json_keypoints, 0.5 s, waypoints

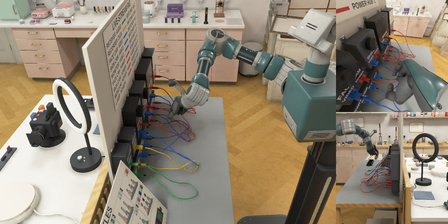R 570 -130 219, 58 3 -81, -15 -98 -15, 14, tips 17 27 106, 17 67 107, 7 44 74, -10 40 66, -22 39 59. Base. Camera 577 899 972, 0 -81 -58, -100 3 -3
{"arm": {"points": [499.9, -133.4, 316.5, 572.3, -113.1, 221.5, 567.2, -146.0, 216.5], "thumb": [16.9, 26.8, 106.1], "index": [17.4, 67.0, 107.5], "middle": [6.6, 43.8, 73.8], "ring": [-10.1, 40.3, 66.3], "little": [-21.7, 38.7, 59.3]}, "base": [0.0, 0.0, 0.000]}

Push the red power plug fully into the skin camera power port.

{"arm": {"points": [481.5, -48.3, 326.8, 551.0, -39.8, 227.9, 546.7, -73.6, 227.8], "thumb": [16.8, 26.9, 106.0], "index": [17.0, 67.6, 107.6], "middle": [6.6, 43.9, 73.2], "ring": [-10.2, 40.3, 66.7], "little": [-21.1, 38.9, 59.1]}, "base": [-0.1, 0.0, 0.000]}
